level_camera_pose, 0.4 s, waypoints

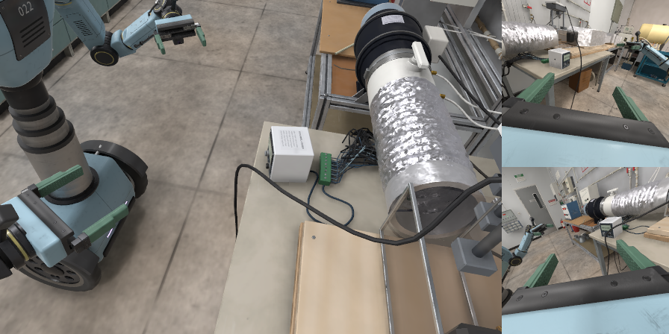R -225 460 354, 61 7 79, 79 6 -61, 110. L -162 491 928, 36 7 -93, -93 8 -35, 110. Camera 1391, 5 73 68, 100 -7 0
R444615339561507579579506439110 L460623482536507407407508465110

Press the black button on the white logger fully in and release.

L460629482536507407407508465110
